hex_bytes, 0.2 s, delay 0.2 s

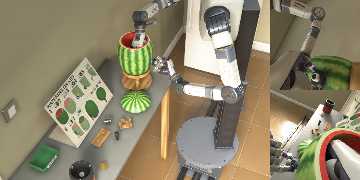R -3 1363 1655, 29 95 -8, -46 7 -89, 0, tips 15 38 124, 16 54 126, 6 45 63, -10 43 56, -22 42 51. L 56 1399 1631, -92 0 40, -31 64 -71, 18, tips 16 -24 124, 14 -70 125, 7 -44 65, -10 -41 57, -21 -40 52. Base. Camera 1593, -3 70 71, 100 5 0

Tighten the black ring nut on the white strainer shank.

800800800800800800FEB8008008008008008008008008008008008008008008007FF7FB811803805D11F74800800800800800800800800800800800800800800800800800800
